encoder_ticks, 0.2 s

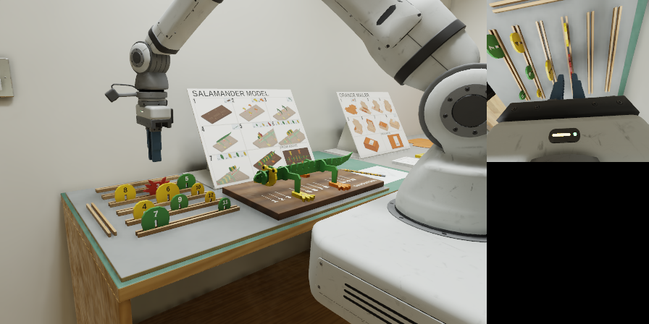R joints -21 41 88 0 51 -65, 624 217 118, 0 0 -100, 100 -7 0, 14. Torso joints 546. Base. Camera -97 521 293, 76 -61 -24, -62 -78 2
1808,2515,3045,2046,2633,1312,14,546,0,0,2048

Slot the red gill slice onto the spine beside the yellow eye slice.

1804,2545,3039,2048,2603,1287,14,546,0,0,2048
